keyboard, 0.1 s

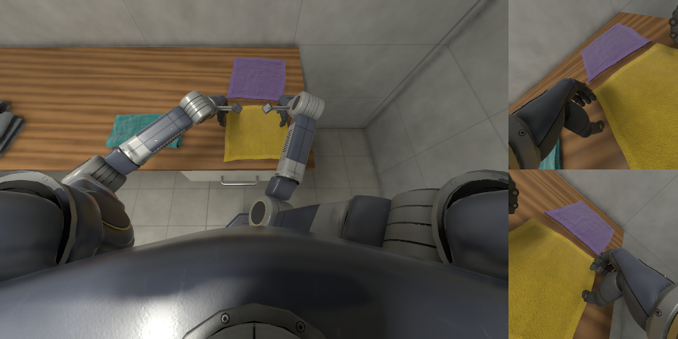R 106 588 447, -7 100 4, -6 -5 100, 47, tips 15 16 124, 21 77 125, 4 78 125, -12 78 121, -28 80 109. L -118 589 448, 7 100 5, -5 5 -100, 47, tips 15 -16 124, 21 -78 125, 4 -78 125, -12 -78 121, -27 -80 109. Base. Head 0 69. Camera 1475, 0 93 36, 100 0 0

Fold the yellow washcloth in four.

R> f3 L> f3
